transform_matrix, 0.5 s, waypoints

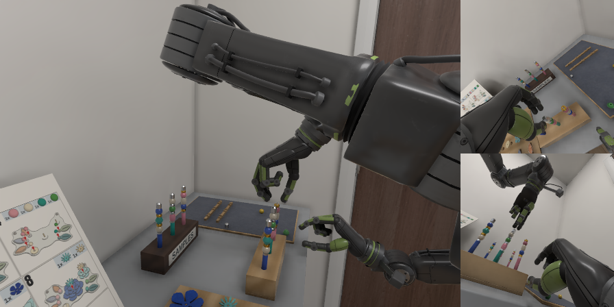R 447 127 59, 41 87 -26, 27 16 95, 15, tips 15 26 125, 15 68 125, 7 43 74, -10 40 66, -22 39 60. L 410 232 184, 0 1 -100, -51 -86 -1, 21, tips 15 -29 125, 24 -64 125, 6 -65 126, -10 -40 65, -21 -39 60. Base. Camera -140 470 404, 95 -23 -21, -23 -97 3
right matrix: -0.871 0.269 0.412 0.447 0.461 0.155 0.874 0.127 0.171 0.951 -0.259 0.059; gripper: 0.015; thumb: 0.015 0.026 0.125; index: 0.015 0.068 0.125; middle: 0.007 0.043 0.074; ring: -0.010 0.040 0.066; little: -0.022 0.039 0.060
left matrix: 0.860 -0.511 0.000 0.410 -0.511 -0.860 0.010 0.232 -0.005 -0.009 -1.000 0.184; gripper: 0.021; thumb: 0.015 -0.029 0.125; index: 0.024 -0.064 0.125; middle: 0.006 -0.065 0.126; ring: -0.010 -0.040 0.065; little: -0.021 -0.039 0.060
base: 0.000 0.000 0.000

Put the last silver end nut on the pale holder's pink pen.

right matrix: -0.871 0.269 0.412 0.447 0.461 0.155 0.874 0.128 0.171 0.950 -0.259 0.059; index: 0.015 0.068 0.126; little: -0.021 0.039 0.060
left matrix: 0.859 -0.511 -0.003 0.410 -0.511 -0.859 0.000 0.231 -0.002 0.001 -1.000 0.192; thumb: 0.015 -0.028 0.125; index: 0.024 -0.065 0.125; middle: 0.007 -0.065 0.125; ring: -0.010 -0.040 0.066
